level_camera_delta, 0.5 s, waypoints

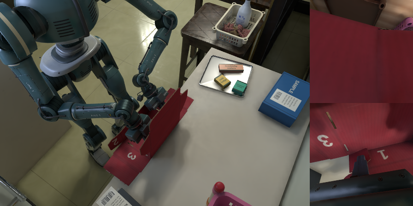R -56 958 484, 42 89 -20, 54 -6 84, 0. L 27 996 649, 60 68 -42, 57 0 82, 2. Base. Camera 1734, -3 81 58, 100 4 0

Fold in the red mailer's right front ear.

R411450522516498518501 L502514501501500502498 B500500500
